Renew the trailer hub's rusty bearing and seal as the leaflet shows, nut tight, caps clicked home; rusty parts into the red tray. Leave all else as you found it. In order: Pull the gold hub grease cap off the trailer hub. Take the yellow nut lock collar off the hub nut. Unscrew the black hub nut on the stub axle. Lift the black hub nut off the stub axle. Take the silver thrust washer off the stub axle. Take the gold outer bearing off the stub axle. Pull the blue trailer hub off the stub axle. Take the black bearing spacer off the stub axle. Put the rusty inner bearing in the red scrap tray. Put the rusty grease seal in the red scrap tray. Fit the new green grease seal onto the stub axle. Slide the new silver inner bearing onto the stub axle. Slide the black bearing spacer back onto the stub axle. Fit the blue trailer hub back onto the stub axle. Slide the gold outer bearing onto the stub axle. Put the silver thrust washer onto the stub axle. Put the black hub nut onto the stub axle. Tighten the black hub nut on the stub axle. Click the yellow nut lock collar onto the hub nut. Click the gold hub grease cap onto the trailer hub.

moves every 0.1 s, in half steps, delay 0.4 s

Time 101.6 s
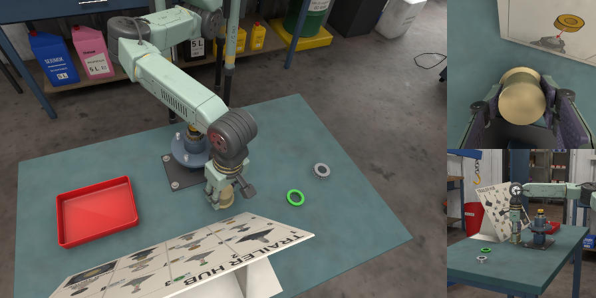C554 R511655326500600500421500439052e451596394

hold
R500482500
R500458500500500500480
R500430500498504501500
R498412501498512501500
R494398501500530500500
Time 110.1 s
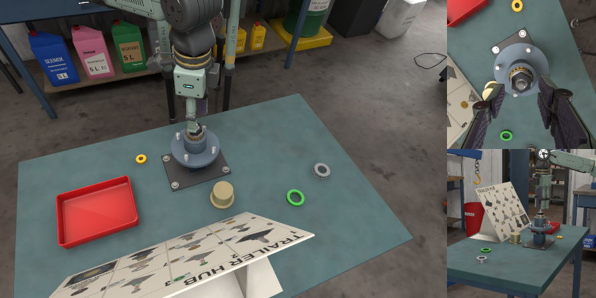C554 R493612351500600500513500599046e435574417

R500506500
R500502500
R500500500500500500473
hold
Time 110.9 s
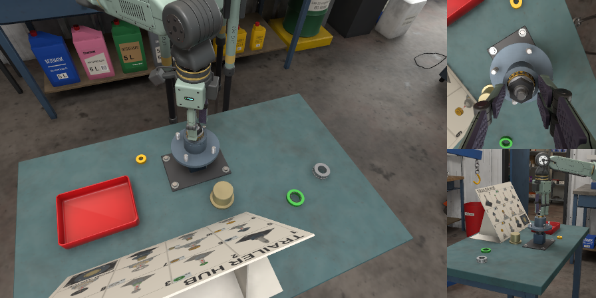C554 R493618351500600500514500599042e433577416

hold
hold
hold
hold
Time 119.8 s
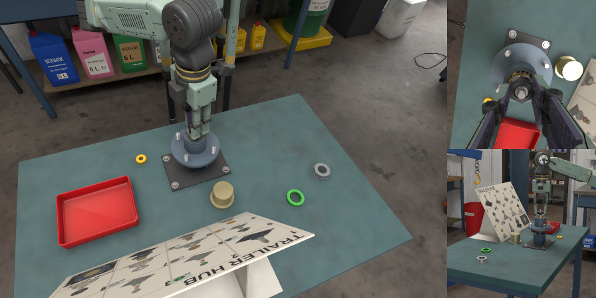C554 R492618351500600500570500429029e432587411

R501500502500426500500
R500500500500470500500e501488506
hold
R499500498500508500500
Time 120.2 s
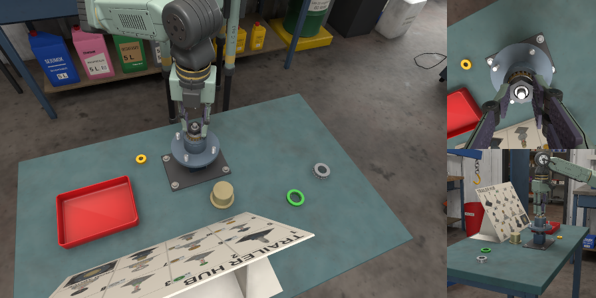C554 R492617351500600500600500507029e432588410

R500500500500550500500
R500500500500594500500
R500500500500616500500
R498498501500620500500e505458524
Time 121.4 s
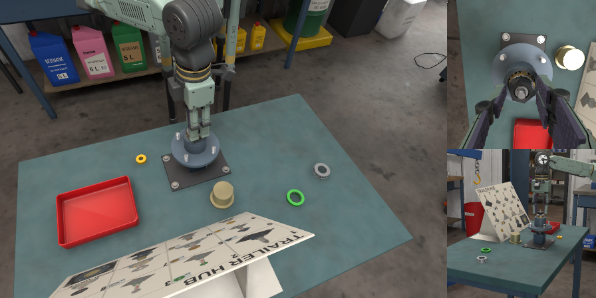C554 R492618351500600500533500406042e433579415

R500500500500622500500e500500500
R500500500500622500500e499504498
R500500500498620501500e501496502
R500500500500622500500e499502498
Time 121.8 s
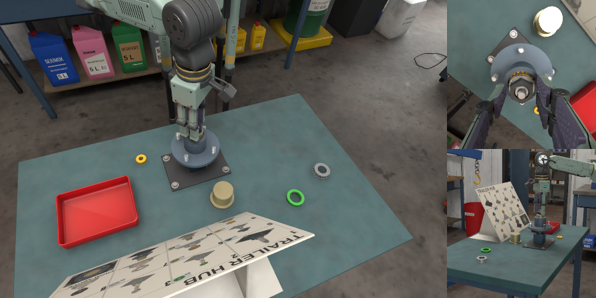C554 R493617351500600500450500414042e433578415

R500500500500620500500e501496502
R500500500500622500500e499504498
R500500500500620500500e499504498
R500500500500622500500e499502498
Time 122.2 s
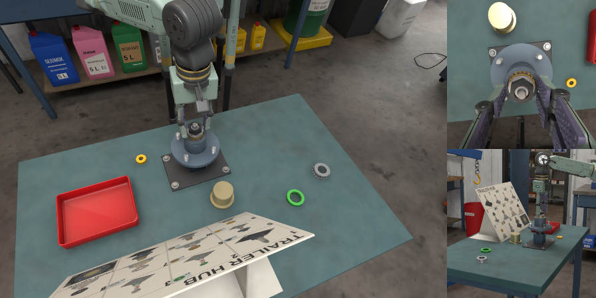C554 R492617351500600500401500483042e433579415

R500500500500618500500e501496502
R500500500500620500500e501496502
R500500500500620500500e499504498
R500500500500614500477e500500500
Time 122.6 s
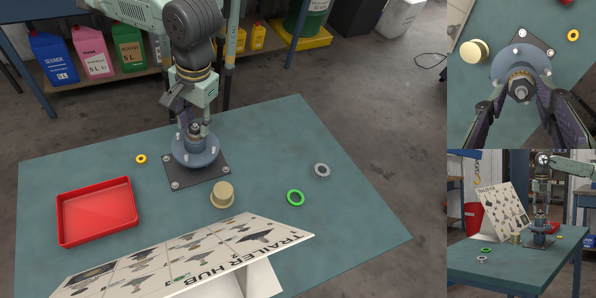C554 R493617351500600500424500565042e433579415

R500500500500570500500
R500500500500528500500
hold
R500500500500500500500
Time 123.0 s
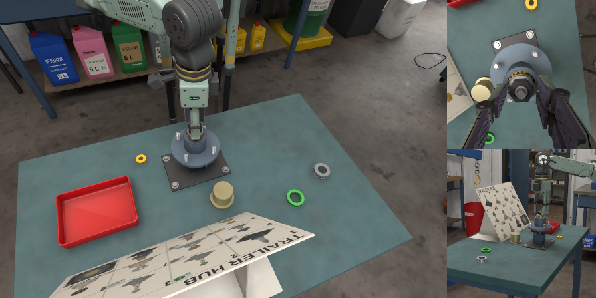C554 R493617351500600500501500600042e433579415

hold
hold
hold
R500500500500452500500
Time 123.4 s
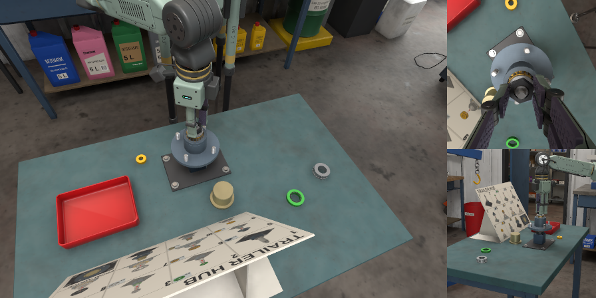C554 R493617351500600500522500597031e433578416

R500500500500404500500
R500500500500378500500
R500500500500380500500e496542478
R500500500500378500500
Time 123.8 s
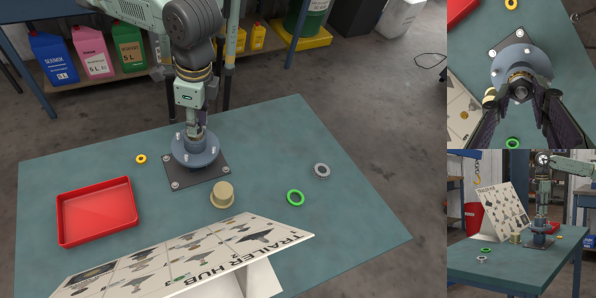C554 R493617351500600500520500598029e433578416

R500500500500380500500e500516491
R500500500500378500500
R500500500500378500500e501494502
R500500500500378500500
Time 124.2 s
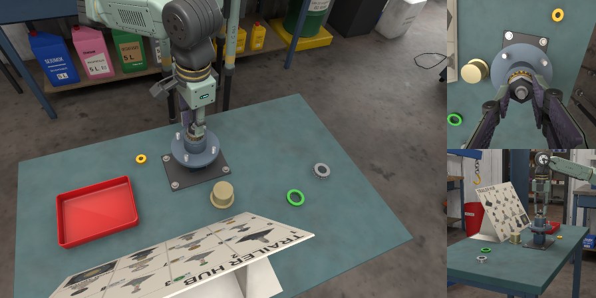C554 R493617351500600500440500580029e432585412

R500500500500380500500e501496502
R500500500500378500500e502498499
R500500500500382500500e500494504
R500500500500380500500e500498500
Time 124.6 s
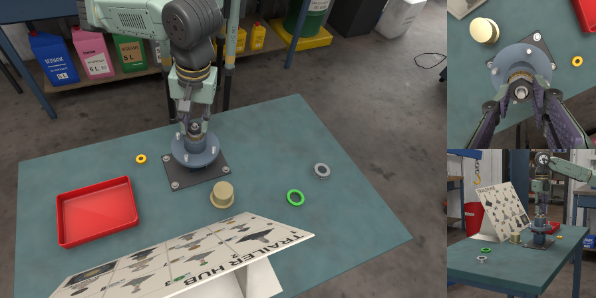C554 R492617351500600500401500515029e432588410

R500500500500378500500e499496503
R500500500500380500500e500500500
R500500500500378500500e501506497
R500500500500378500500e500500500
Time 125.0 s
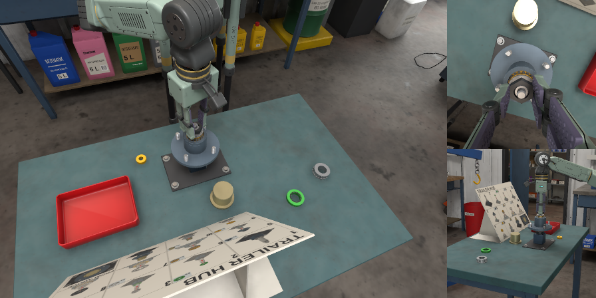C554 R492617351500600500432500427029e432587411

R500500500500380500500e500500500
R501500502500378500500e499496503
R501500502500378500500
R501500502500380500500e500498500
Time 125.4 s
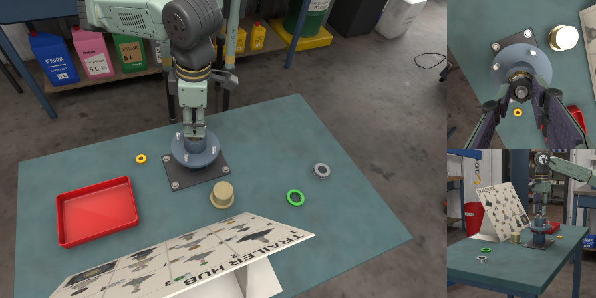C554 R492617351500600500502500400029e432587411

R500500500500380500500e500500500
R500500500500378500500e500492504
R500500500500386500512
R501500502500426500500e499504498
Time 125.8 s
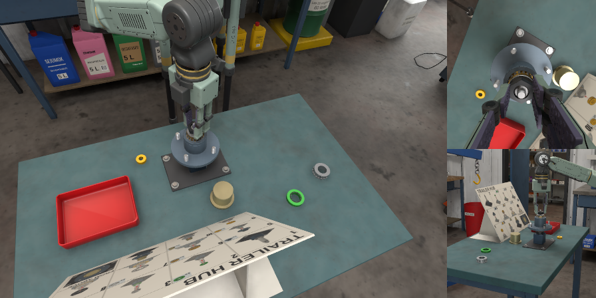C554 R492617351500600500578500437029e432588410

hold
R500500500
hold
R499500498500500500500
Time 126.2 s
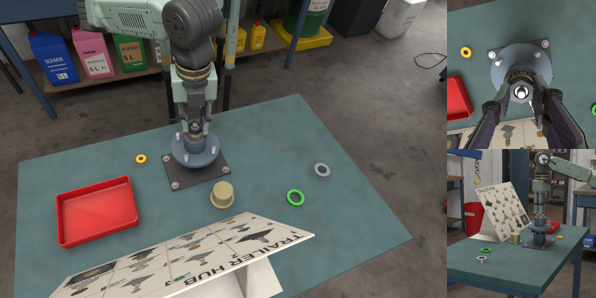C554 R492617351500600500598500518029e432588410

R500500500500508500500
R500500500500548500500
R500500500500592500500
R500500500500618500500
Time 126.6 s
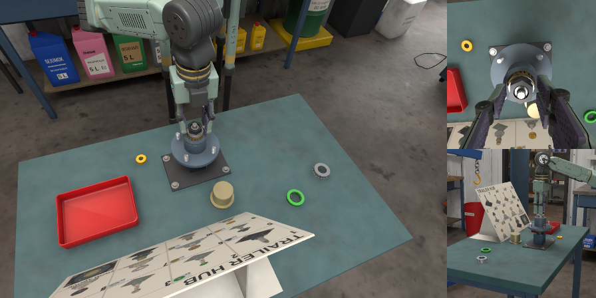C554 R493617351500600500596500529042e432588410

R500500500500620500500
R498500501500620500500
R500498500500622500500e502480513
R500498500499620498500e502488508
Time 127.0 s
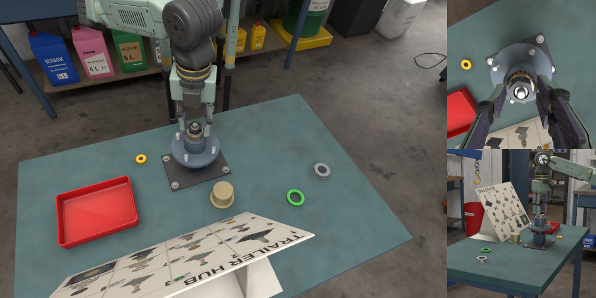C554 R493617351500600500599500486041e432585412

R500500500499618498500e499500503
R500500500500622500500e500502500
R500500500500620500500e499502498
R500500500500622500500e500498500
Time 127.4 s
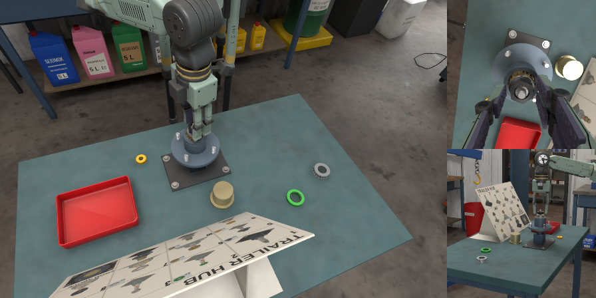C554 R493617351500600500553500415041e433579415

R500500500500622500500e501496502
R500500500500620500500e499504498
R500500500500622500500e500500500
R500500500500622500500e499504498
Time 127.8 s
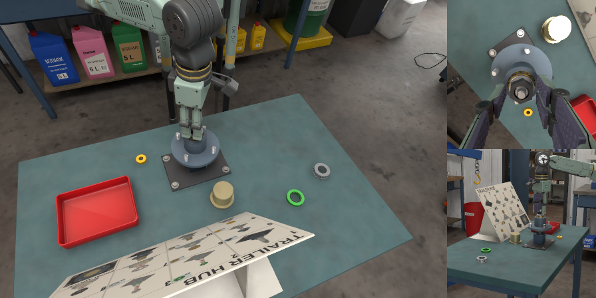C554 R493617351500600500469500405041e433579415

R500500500500622500500e500500500
R500500500500620500500e499504498
R500500500500620500500e501496502
R500500500500620500500e501498502
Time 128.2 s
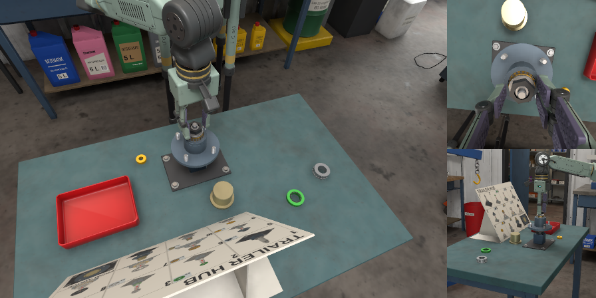C554 R493617351500600500407500463041e433579415

R500500500500624500500e499502498
R500500500500622500500e500500500
R500500500500620500500e500498500
R500500500500622500500e502494504
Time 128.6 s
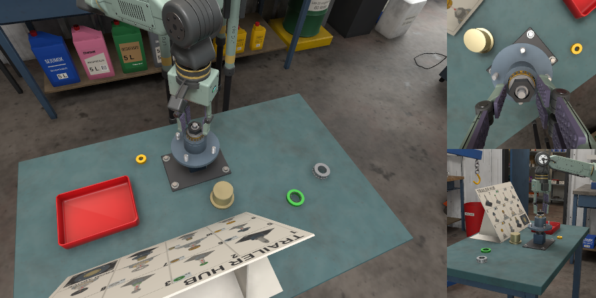C554 R493617351500600500412500547041e433579415

R500500500500614500477
R500500500500572500500
R500500500500528500500
R500500500500504500500
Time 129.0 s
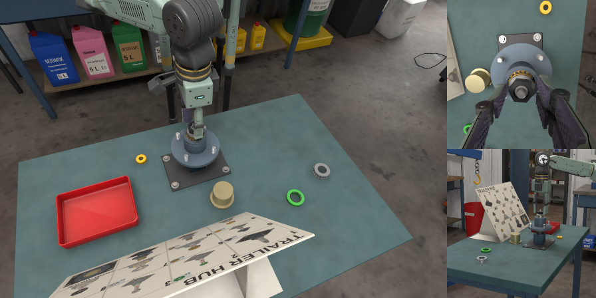C554 R493617351500600500479500598041e433578415

hold
hold
hold
hold
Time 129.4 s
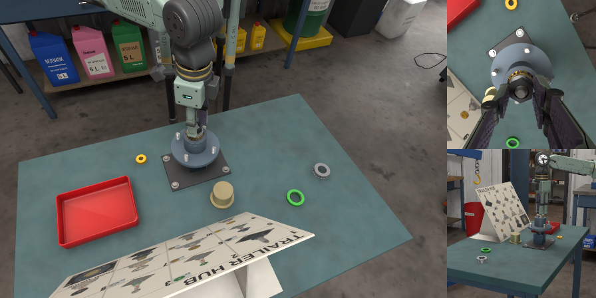C554 R493617351500600500522500597031e434575417

hold
hold
R500500500500452500500
R500500500500404500500
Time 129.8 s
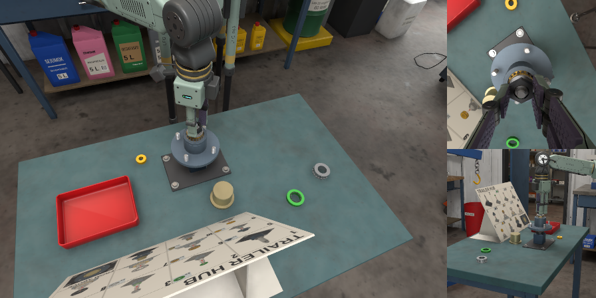C554 R493617351500600500522500597029e434575417

R500500500500382500500e491546476
R500500500500380500500
R500500500500376500500
R500500500500380500500
R500500500500378500500e499512494
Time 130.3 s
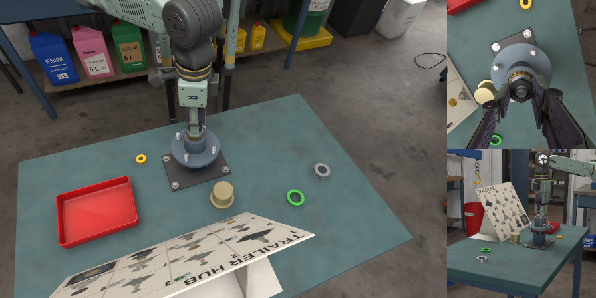C554 R493617351500600500489500599029e433578415

R500500500500380500500
R500500500500380500500e501494502
R500500500500380500500
R500500500500380500500e501496502
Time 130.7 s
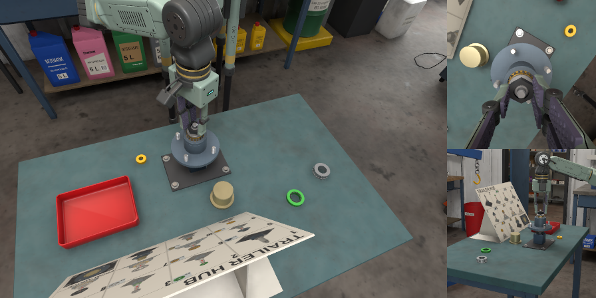C554 R493617351500600500417500555029e432587411

R502500499500380500500e502500499
R502500499500378500500e502492504
R502500499500376500500e500500500
R502500499500376500500e501502497
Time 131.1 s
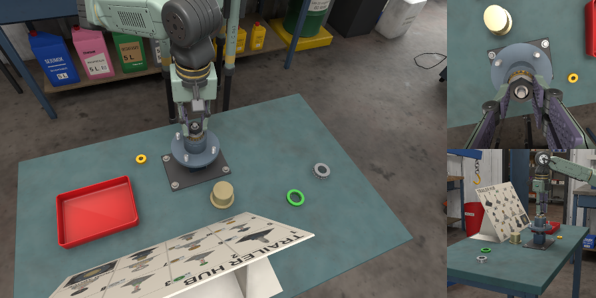C554 R492617351500600500404500472029e432587411

R502500499500378500500e501502497
R503500501500378500500e502498499
R501500502500378500500e499498503
R501500502500378500500e499506498
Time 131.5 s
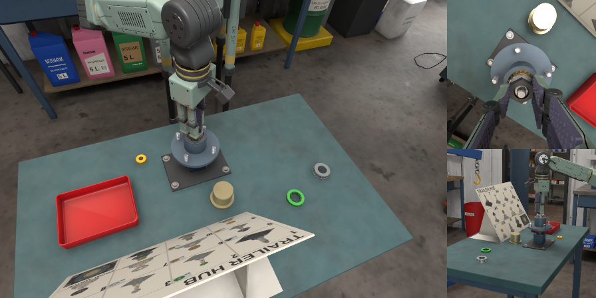C554 R492617351500600500459500409029e432587411

R501500502500376500500e500500500
R501500502500380500500e498502501
R501500502500380500500e501494502
R501500502500378500500
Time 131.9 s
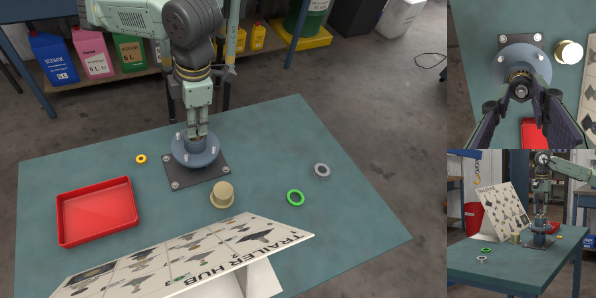C554 R492617351500600500543500410029e432587411

R501500502500386500512
R501500502500426500500
R501500502500472500500
hold
